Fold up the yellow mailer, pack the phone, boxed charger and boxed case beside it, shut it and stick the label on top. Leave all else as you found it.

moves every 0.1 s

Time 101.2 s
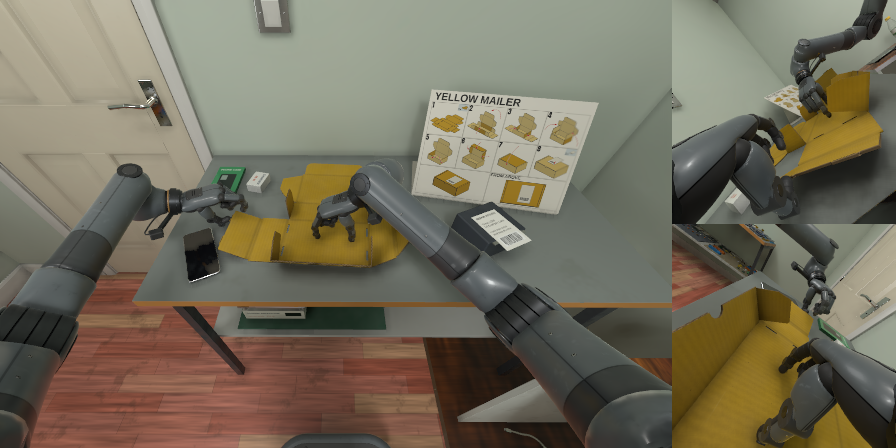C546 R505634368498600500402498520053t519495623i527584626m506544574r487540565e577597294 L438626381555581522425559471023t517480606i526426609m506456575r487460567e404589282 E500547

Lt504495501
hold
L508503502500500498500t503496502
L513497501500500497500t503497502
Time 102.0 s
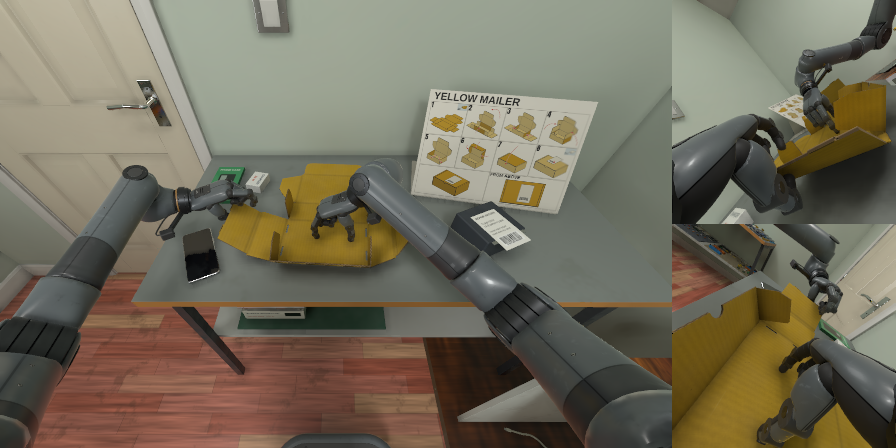C546 R504634368499600500402499519052t519495623i527585626m506544574r487540565e576597294 L447620380563574524431567473021t520479608i526426609m506456575r487460567e404592279 E500547

L516484501
L519481502499500501500t499500500
L523481502498500504500e491491499
L527482502496500508500t500498499e490486502
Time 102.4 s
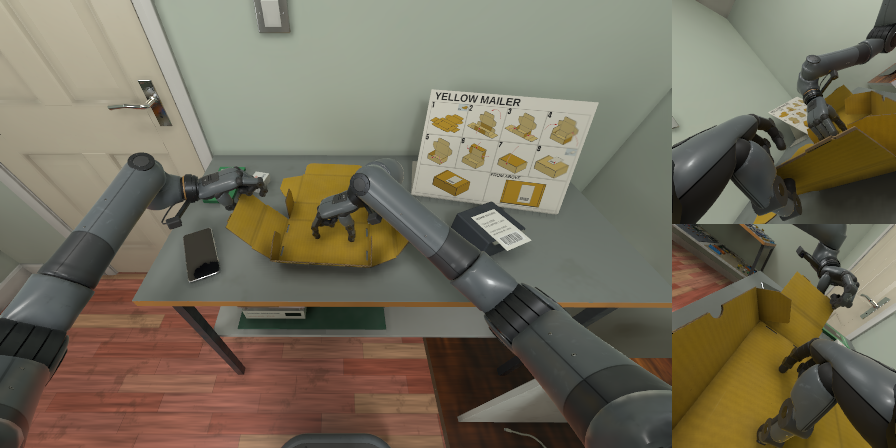C546 R504634368498600500402498520053t519495623i527584626m506544574r487540565e576597294 L455611379559577523428564472025t518482609i526426609m506456575r487459567e401590278 E500547

L532485503494500512500t500497499
L535489503494499514500r500501499
L536493504494499514500
L536497504493500515500r500502500
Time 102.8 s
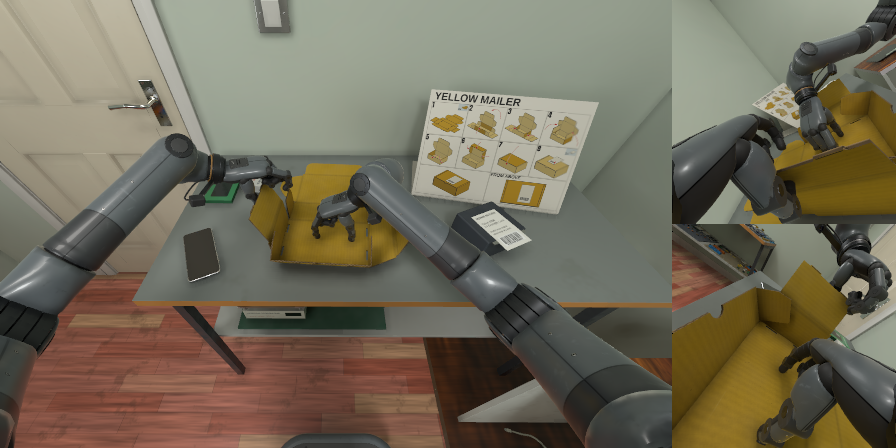C546 R504634368498600500402498520053t519495623i527584626m506544574r487540565e576597294 L470606378541590516416544468027t517484609i526426609m506456575r487459566e399583283 E500547

L534500504493500515500t501494498
L531504504494499513500t501493497
L525506504495499511500r500502501
L515505505496499506500t502490495
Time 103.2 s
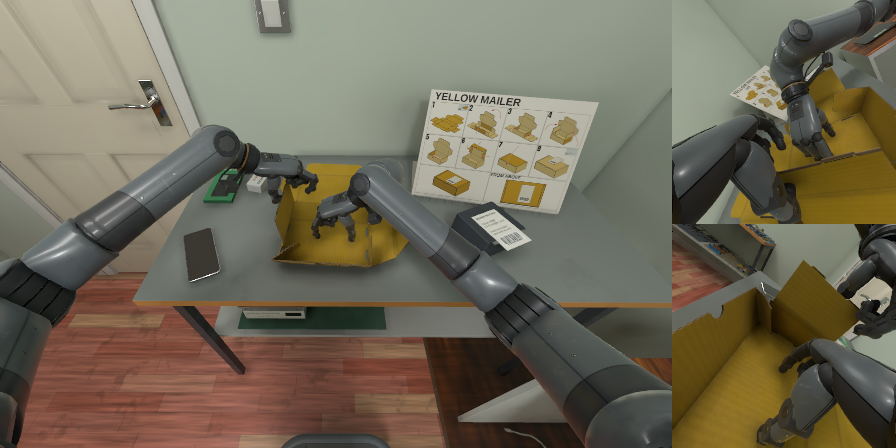C546 R504634368498600500402498520053t519495623i527584626m506544574r487540565e576597294 L482606378523597510409526466028t516485609i526426609m506456575r487460566e404577291 E500547

Lt502489495r500502502
Lt502491496m500501500r500500501
Lt502492496m500502500r500499500
Lt502492496r500499500
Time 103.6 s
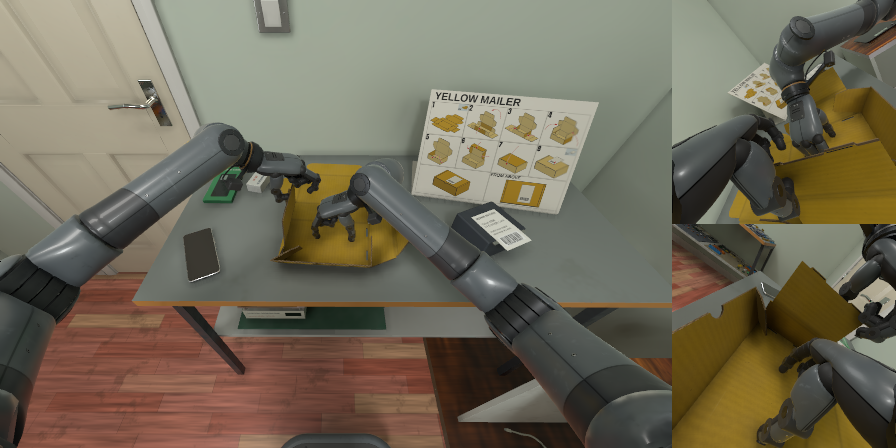C546 R504634368498600500402498520053t519495623i527584626m506544574r487540565e576597294 L482607378523597509409524465025t517482608i526426609m506454575r487461567e405576293 E500547

Lm500503500r500499500
hold
Lm500504500
Lt503493496
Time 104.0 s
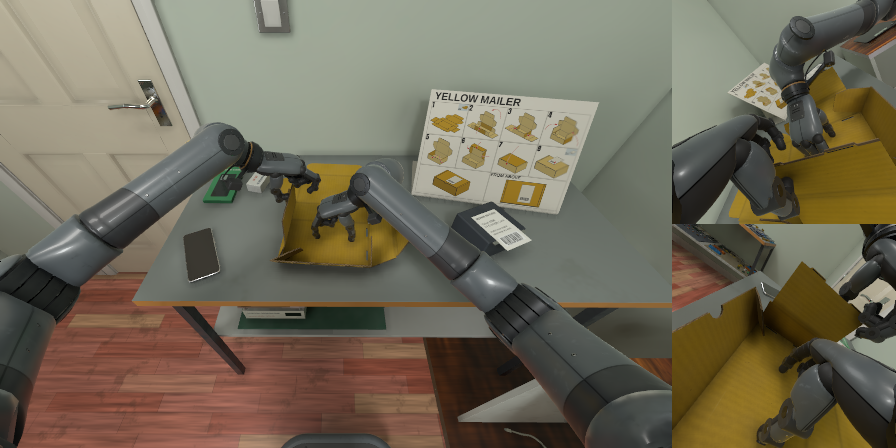C546 R504634368498600500402498520053t519495623i527584626m506544574r487540565e576597294 L482607378522597509409524465024t517481608i526426609m506455575r487460567e405576293 E500547

L499501504t503494496m500504499
L492494505499499500500m500504499e496492500
L483485506498499502500
L478477506497499504500m500503498
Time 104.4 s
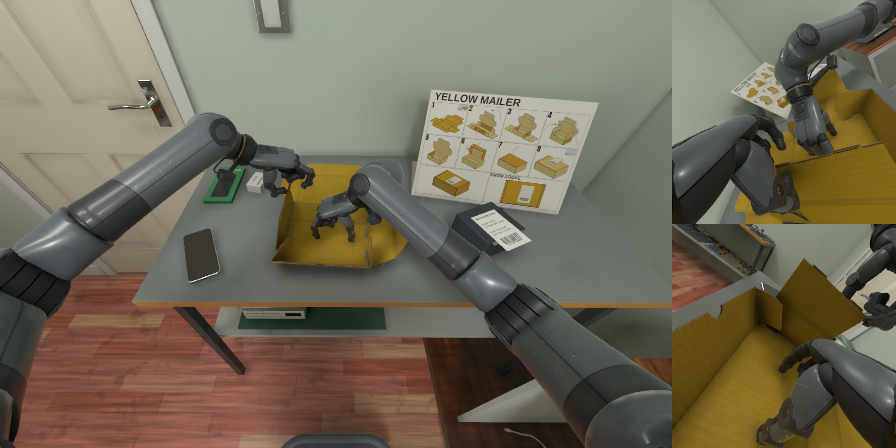C546 R504634368498600500402498520052t519495623i527584626m506544574r487540565e576597294 L477602378520598507409521465017t519476604i526426609m506458575r487460567e404573293 E500547

L477477507498501506500t501500500m500500499
L483488513501505507500t500502502m500498500
L491502518504510508500t498505503
L498514521506513508500t498505503m500498501
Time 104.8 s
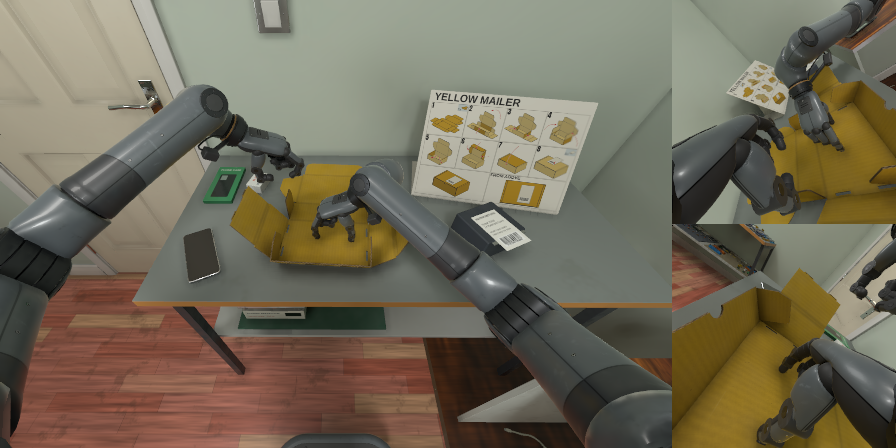C546 R504634368498600500402498520053t519495623i527584626m506544574r487540565e576597294 L471597383510599510404512475021t519479606i526426609m506457574r487460567e405568297 E500547

L502521523507514507500
L504524523508514506500
L504524522508514506500
L504522521508514507500
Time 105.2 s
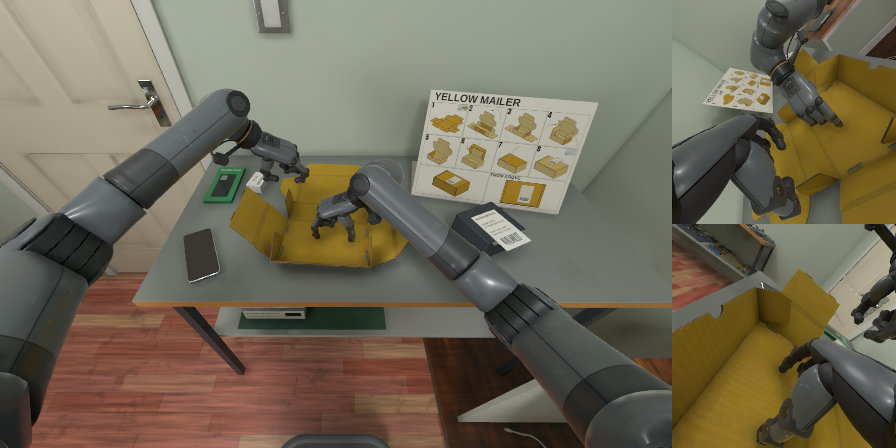C546 R504634368498600500402498520053t519495623i527584626m506544574r487540565e576597294 L473607392504598520400504497024t518481608i526426609m506456575r487460567e415568303 E500547

L503520519507512506500
L501513513504507503500
hold
hold
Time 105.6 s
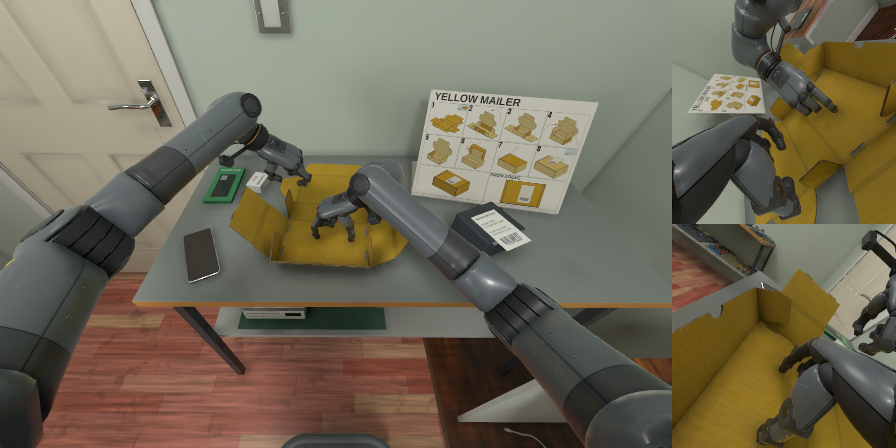C546 R504634368498600500402498519053t519495623i527584626m506544574r487540565e576597294 L474610395502597525400500506024t518481608i526426609m506456575r487460567e421568306 E500547

hold
hold
hold
L499503504
hold
L499503504
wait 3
Lt500501501i500499502m500500501
Lt499506508i501491510m500498513
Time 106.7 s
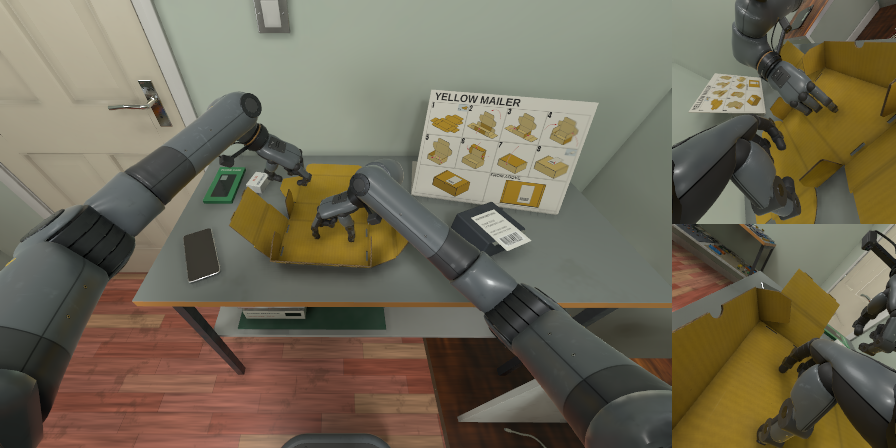C546 R504634368498600500402498520053t519495623i527584626m506544574r487540565e576597294 L474610396502597525400500506024t518481608i526426610m506456575r487460567e421568306 E500547

Lt499517515i502479515m500483536
Lt500525513i502473511m500459546
Lt500525506i502479504m500445534
Lm500453515
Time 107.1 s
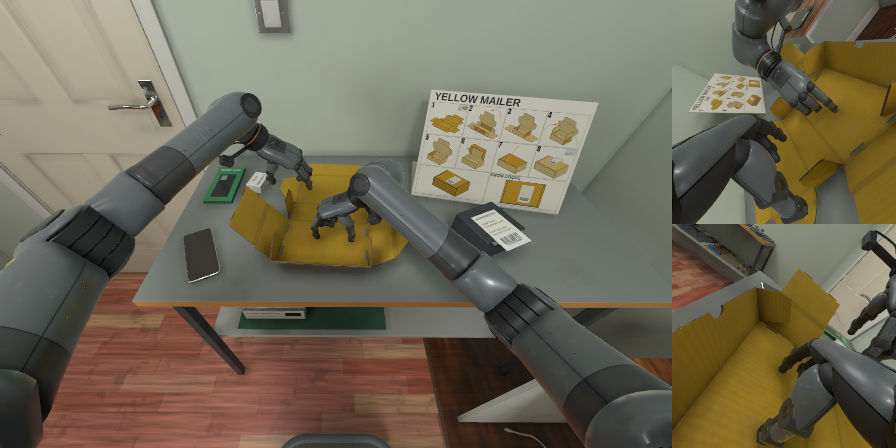C546 R504634368498600500402498520053t519495623i527584626m506544574r487540565e576597294 L474610396502597525400500506079t517505623i529397624m506421623r487460567e421568306 E500547

Li500497499m500475501
Li500499500m500488500
hold
Lm500497500
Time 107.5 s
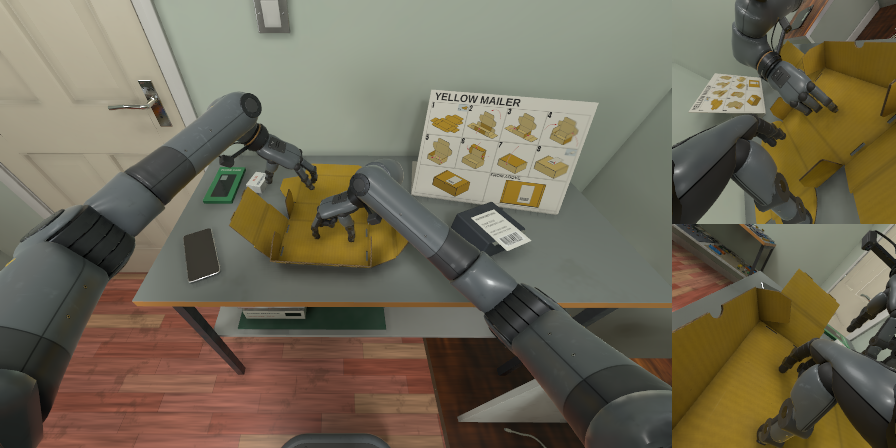C546 R504634368498600500402498520053t519495623i527584626m506544574r487540565e576597294 L474610396502597525400500506096t517512622i529395624m506393625r487460567e421568306 E500547

hold
L499505503t500489502i500505502m500505500
L499509503i499509502m500505500
L499512503i499508501m500505500
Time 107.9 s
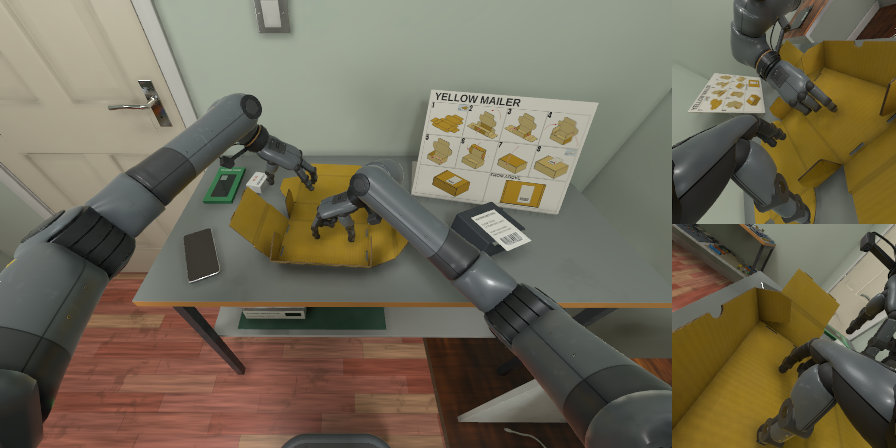C546 R504634368498600500402498520053t519495623i527584626m506544574r487540565e576597294 L474611396502597525400500506091t517505623i529398625m506397625r487460567e422568306 E500547

L499512503t500495500m500504500
L499512503t500497500i500503499m500505500
L499513503t500497500i500504500m500505500
L499513503t500495500i500505500m500505500
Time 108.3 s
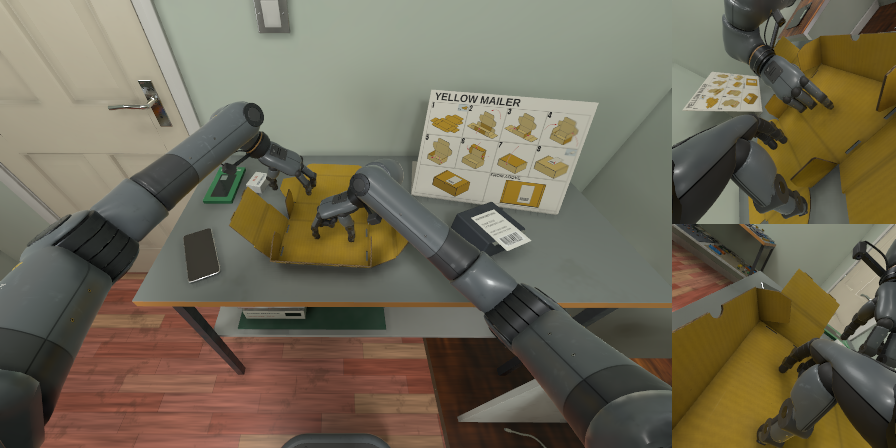C546 R504634368498600500402498520053t519495623i527584626m506544574r487540565e576597294 L474616396502597525400500506079t517499624i528405625m506402625r487460567e422570306 E500547

L498512503i500505500m500505500
L498512503500500500500t500496500i500505500m500505500
L499513503t500496500i500505500m500505500
L499512503t500496500i500505500m500505500
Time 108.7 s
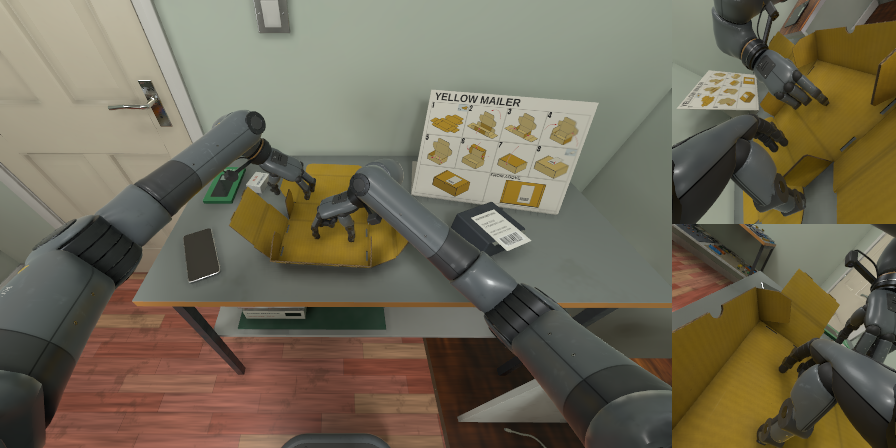C546 R504634368498600500402498520053t519495623i527584626m506544574r487540565e576597294 L474620396501597526400500506068t517495624i527411625m506408625r487460567e422572305 E500547

L499512503t500496500i500505500m500505500
L499510503t500496500i500505500m500505500
Lt500496500i500505500m500505500
L499504503t500496500i500505500m500505500
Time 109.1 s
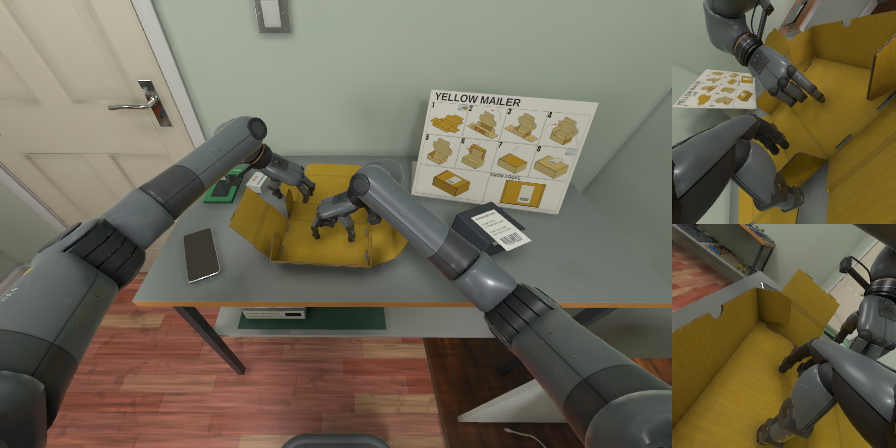C546 R504634368498600500402498520053t519495623i527584626m506544574r487540565e576597294 L474623395501597526400500506058t517490624i527417625m506414625r487460567e423573305 E500547

Lt500496500i500505500m500505500
Li500505500m500505500
Lt500496500i500505500m500505500
Li500505500m500505500
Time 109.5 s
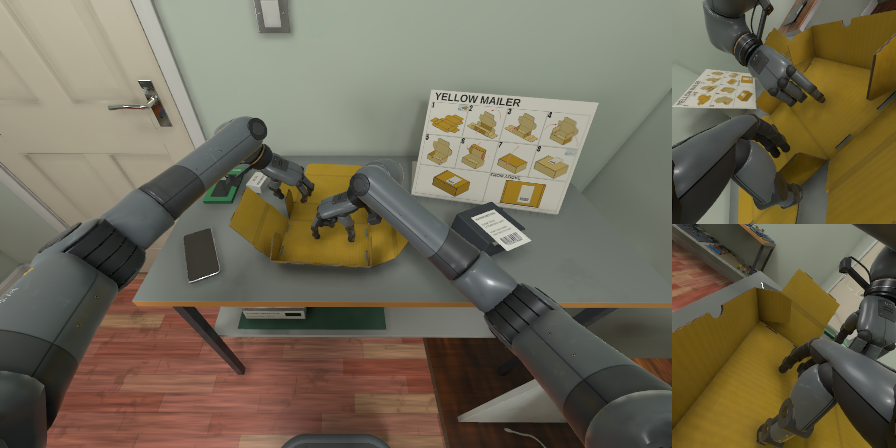C546 R504634368498600500402498520053t519495623i527584626m506544574r487540565e576597294 L474623395501597526400500506048t517486624i526423625m506420625r487460567e423573305 E500547

Lt500496500i500505500m500505500
Lt500496500i500505500m500505500
Lt500496500i500505500m500505500
Lt500496500i500505500m500505500
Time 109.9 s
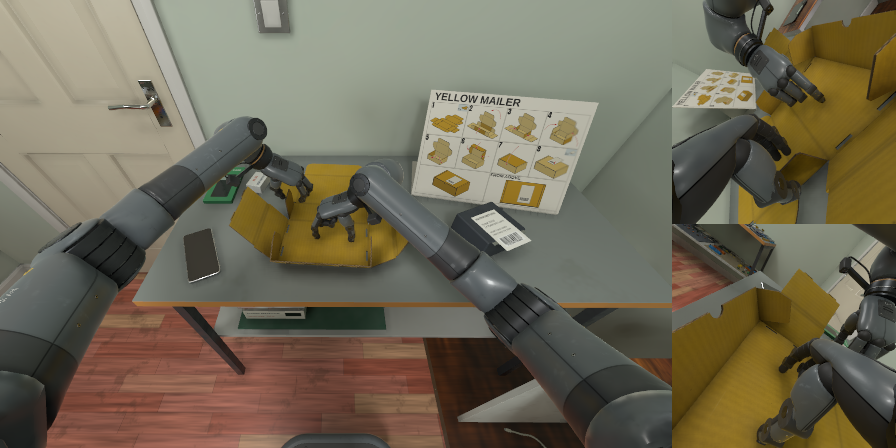C546 R504634368498600500402498520053t519495623i527584626m506544574r487540565e576597294 L474623395501597526400500506037t517482624i526429625m506426625r487460567e423573305 E500547

Lt500496500i500505500m500505500
Lt500495500i500505500m500505500
Lt500495500i500505500m500505500
Lt500495500i500505500m500505500
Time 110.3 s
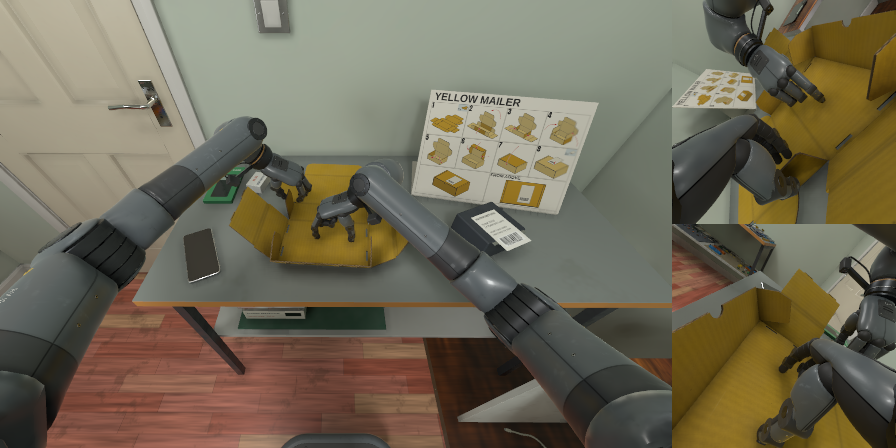C546 R504634368498600500402498520053t519495623i527584626m506544574r487540565e576597294 L474623395501597526400500506026t517476624i525435625m506432625r487460567e423573305 E500547

Lt500495500i499505500m500505500
Lt500495500i499505500m500505500
Lt500495500i499506500m500505500
Lt500495500i499506500m500505500
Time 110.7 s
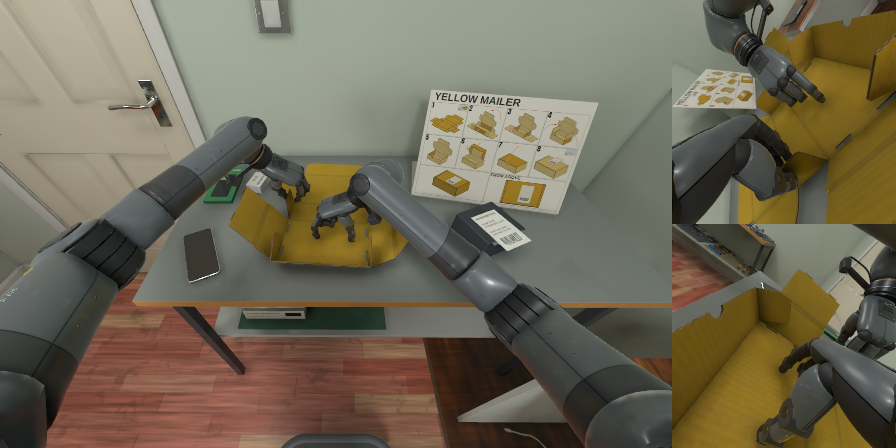C546 R504634368498600500402498520053t519495623i527584626m506544574r487540565e576597294 L474623395501597526400500506014t517471624i525441625m506438625r487460567e423573305 E500547

Lt500494500i499506500m500506500
Lt500494500i500505500m500506500
Lt500494500m500506500
Lt500494500m500505500
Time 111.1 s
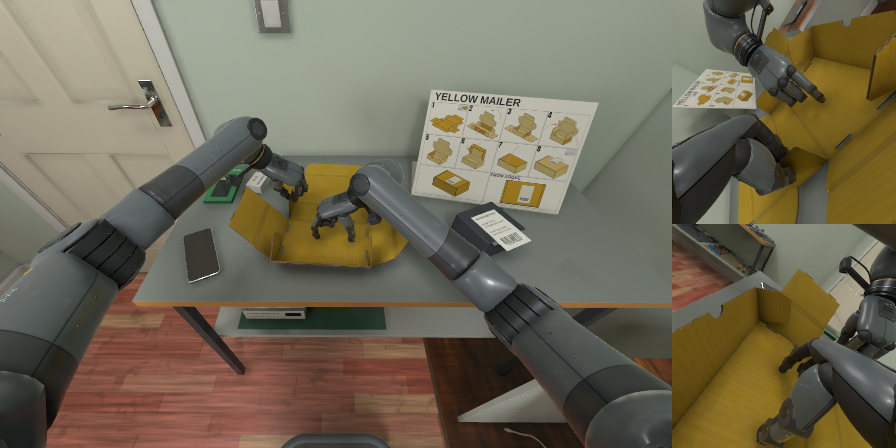C546 R504634368498600500402498520053t519495623i527584626m506544574r487540565e576597294 L474623395501597526400500506002t517465624i524447625m506445625r487460567e423573305 E500547

Lt500497499i500503499m500501499
L499502501t501492497i499506498m500503498r500500498
L499500498t501487494i499509496m500505496r500500497
L499498496t502486495m500506497
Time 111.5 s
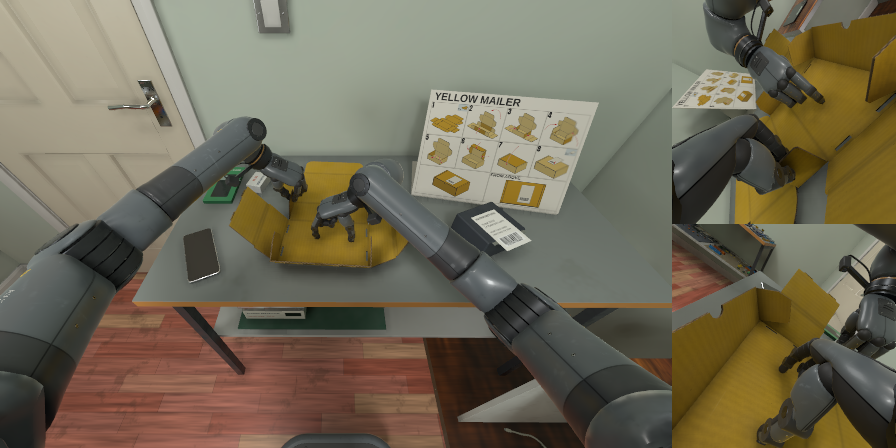C546 R504634368498600500402498519053t519495623i527584626m506544574r487540565e576597294 L474622394501597526400500506000t517463623i524448625m506447624r487460565e422573304 E500547

L499497495t502485495i499509497m500506497r500500497
L499497495m500505498r500500497e489497496
L499497494r500500497
L499497492r500500497
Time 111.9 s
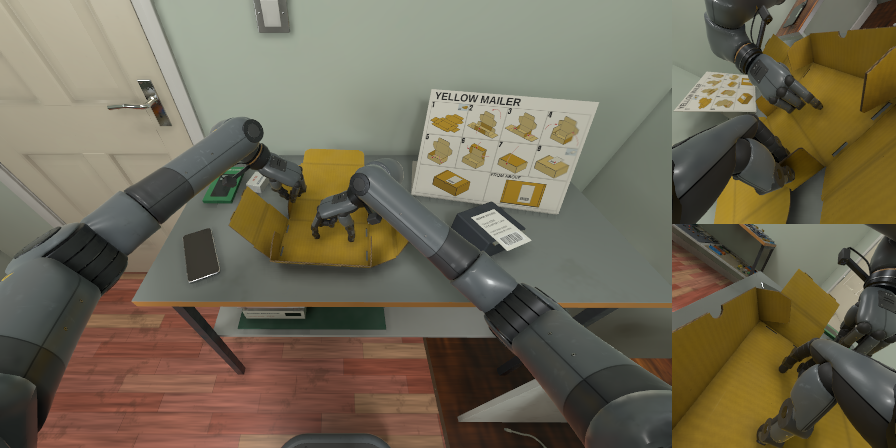C546 R504634368498600500402498519053t519495623i527584626m506544574r487540565e576597293 L473620391501596526400500506000t516463623i524449625m506448624r487460562e417573302 E500547

L499498491
L499498490i499510496r500500497
R500521499 L499499489
L499500489
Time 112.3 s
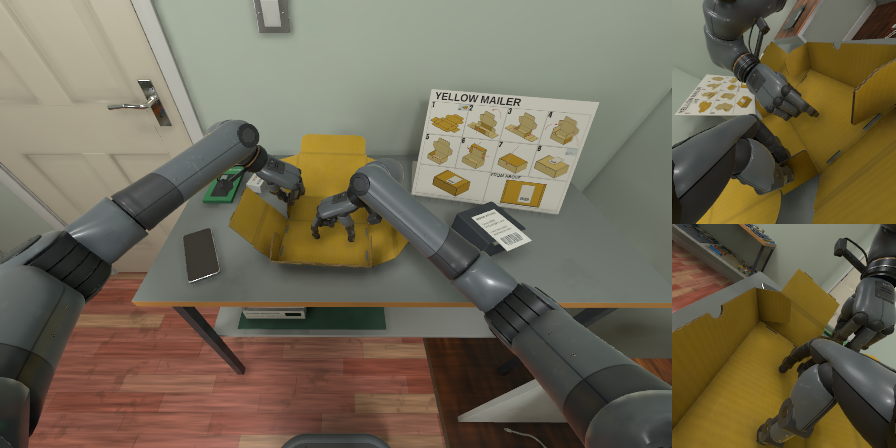C546 R504634368498600500402498519053t519495623i527584626m506544574r487540565e576597294 L473619386501596526400500506000t515463623i524449625m506449623r487460559e413573299 E500547

L499501488t505485495m500503499r500499499
L499503488
L499504489
L499505489r500499499
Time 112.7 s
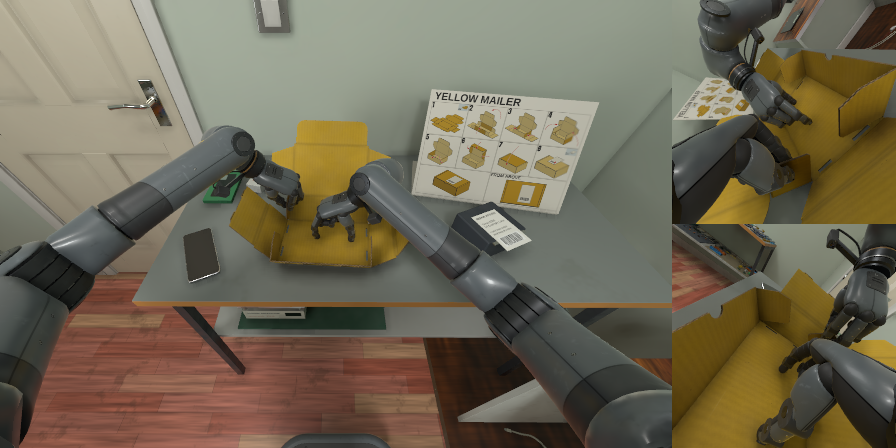C546 R504634368498600500402498519053t519495623i527584626m506544574r487540565e576597294 L473619381501596527400500506000t516463624i524448625m506449624r487459558e408575296 E500547

L499506489
L498508489
L499509489
L499510490
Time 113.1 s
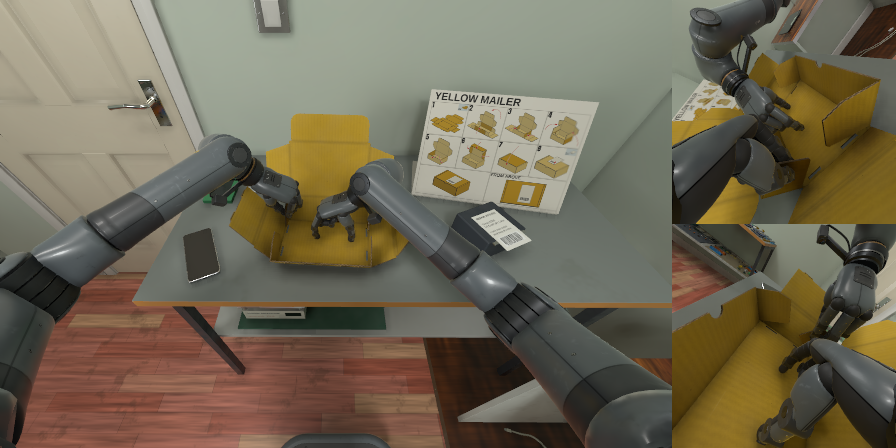C546 R504634368498600500402498519053t519495623i527584626m506544574r487540565e576597294 L472620376501596527400500506000t516463624i524448625m506449623r487458557e405576292 E500547

L499511491
L499512491
L499513492
L499512495
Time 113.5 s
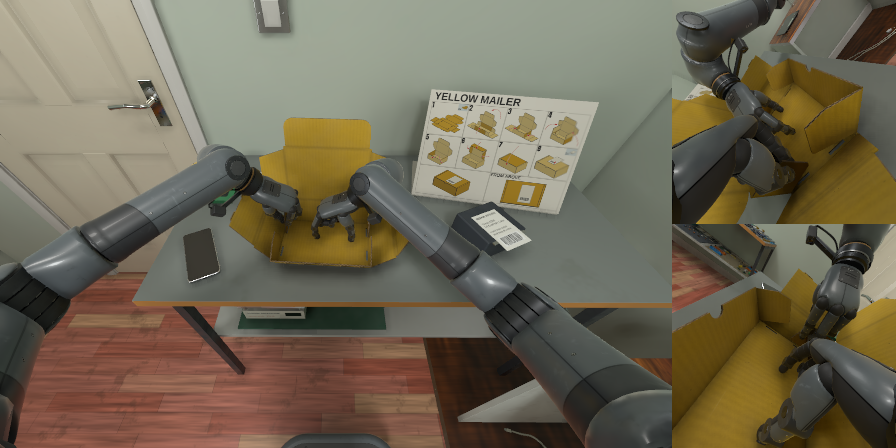C546 R504634368498600500402498519053t519495623i527584626m506544574r487540565e576597294 L472623372501596527400500506000t517463624i524448625m506449623r487458557e402577289 E500547

L500511498
L500509500i499511496m500501500r500499500
hold
hold
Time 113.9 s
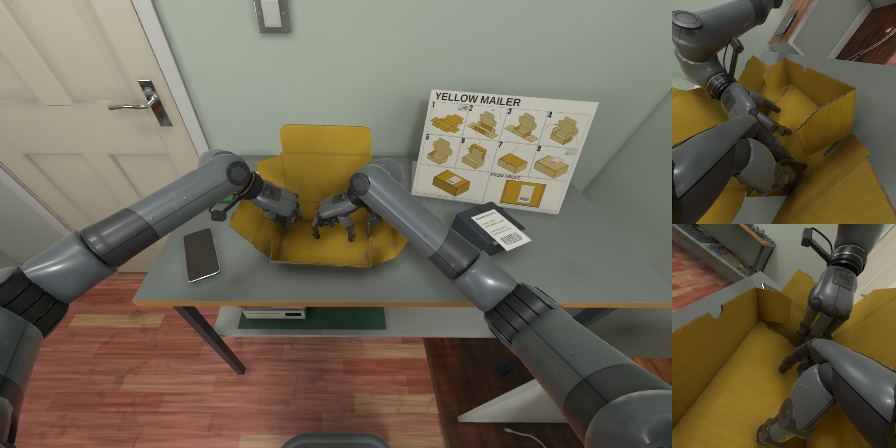C546 R504634368498600500402498519053t519495623i527584626m506544574r487540565e576597294 L472625371501596527400500506000t517463623i524448625m506449624r486457557e402578289 E500547

hold
L499507502
L499508502
L499509502
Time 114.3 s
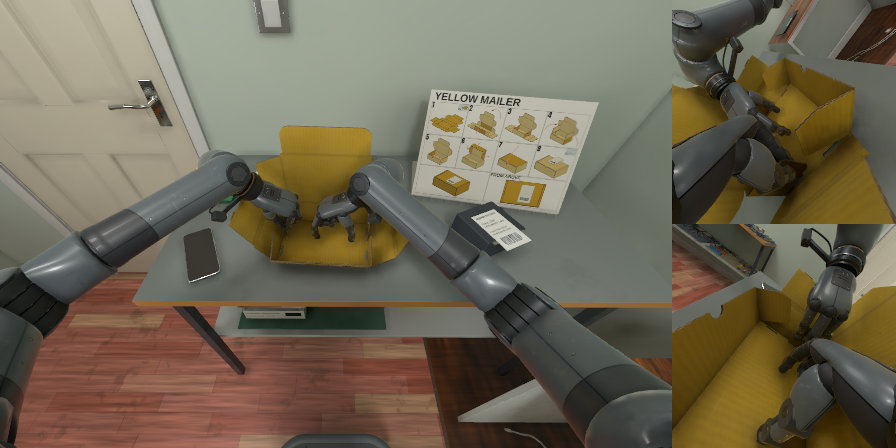C546 R504634368498600500402498519052t519495623i527584626m506544574r487540565e576597294 L472626371501596527400500506000t517463623i524448625m506449624r486457557e402578289 E500547

hold
L500508503
R500521499499499498500
L499507504
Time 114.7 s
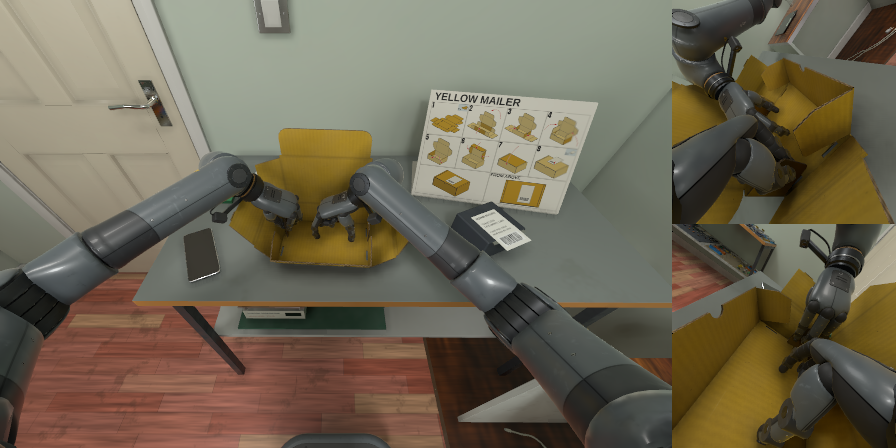C546 R504634368499600500402499519052t519495623i527585626m506544574r487540565e576597294 L472626371501596527400500506000t518463624i524448625m506449624r486457557e402579289 E500547

hold
R499503504499500500500
R500500502499499499500
R500495500500499498500 L499508503
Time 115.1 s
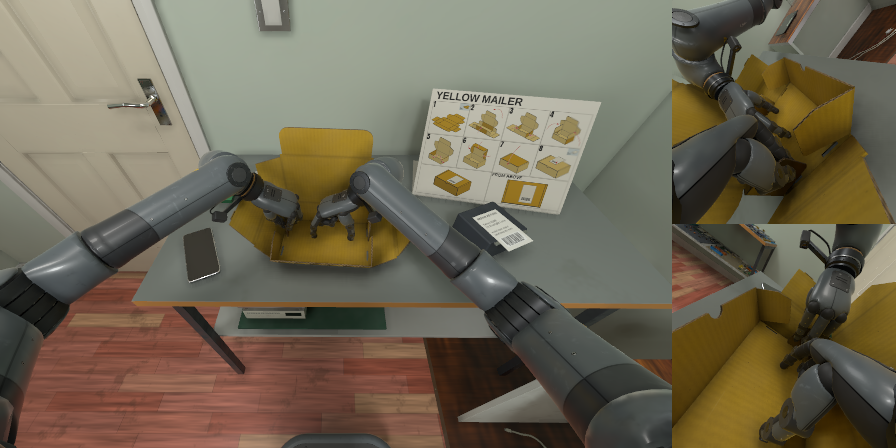C547 R505633367500600499402500519054t517498623i528593625m506544574r487540565e577596293 L473626370502597526400500506000t518463623i524448625m506449624r486457557e403578288 E500547

R503486496499504500500t499501500m500500501r500500502 L499508501
R506476495499511503500
R509476495500515505500m500500501r500500501
R509481495500517505500
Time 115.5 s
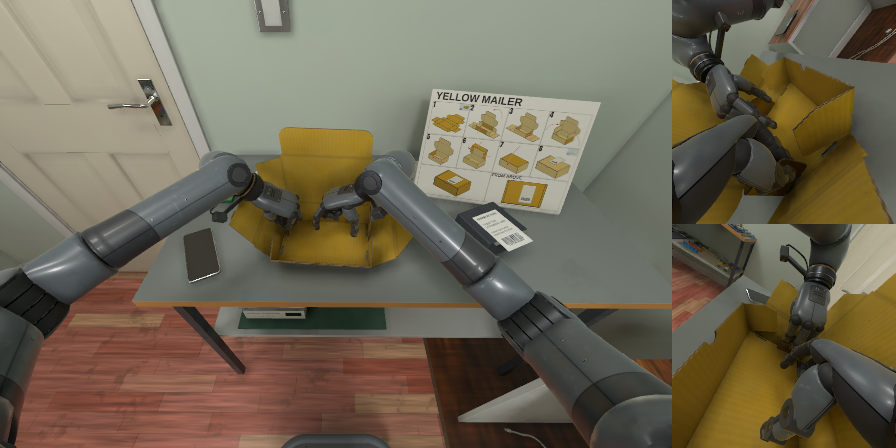C546 R507624365495600500407495536053t517499623i528593625m506544575r487540567e581598290 L473626371502596526400500506000t518463623i524448625m506449624r486457557e402578288 E500547

R508486495499518505500 L499509501
R507487494500517505500i500501500
R508488494500517505500
R508489495499518506500
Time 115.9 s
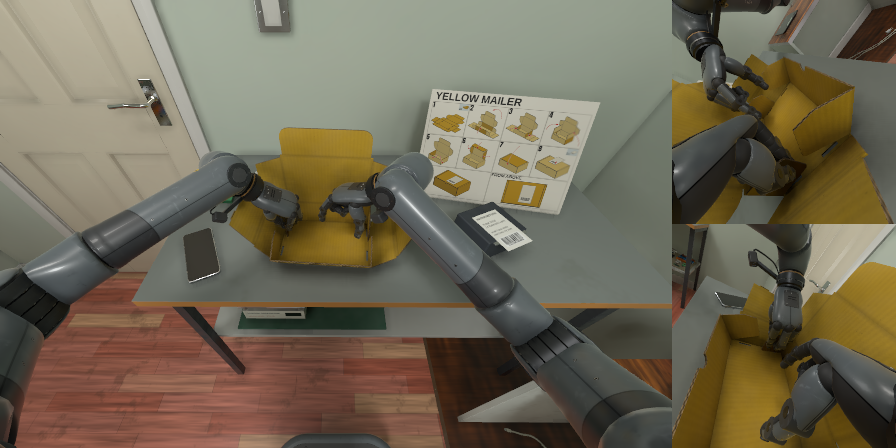C546 R510618362487599502420489559053t516499623i528594625m506544575r487540567e586603283 L473626371502596526400500506000t518463623i524448625m506449624r486457557e402578288 E500547

R508490494499518506500
R507492493499517506500 Lt501485495i499512495m500501500
R507494493499517506500
R507495493499517506500
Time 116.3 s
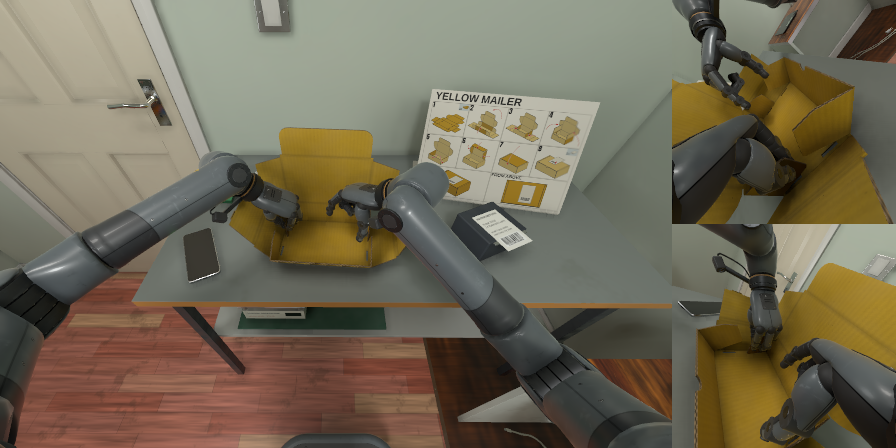C546 R513613358479598506441482578054t516499623i528594625m506544575r487540567e587609274 L473626371501596526400500506000t518463623i524448625m506449624r486457557e402578288 E500547

R508497492498517506500
R508498492498517506500
R507498492498517506500
R507498491498517506500
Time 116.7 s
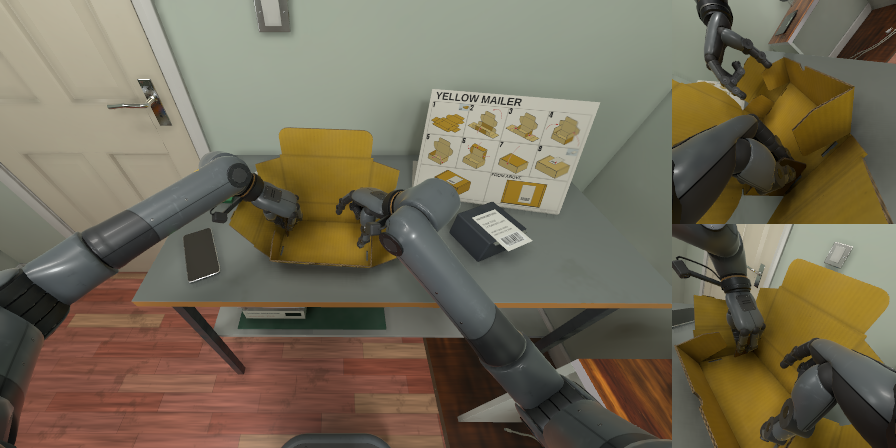C546 R516612354472595510465480592054t516499623i528594625m506544575r487540567e585614265 L473626371501596526400500506000t518463623i524448625m506449624r486457557e402578288 E500547

R507498491498517506500
R506499491498517506500
R506499492499517507500
R507498492499517507500
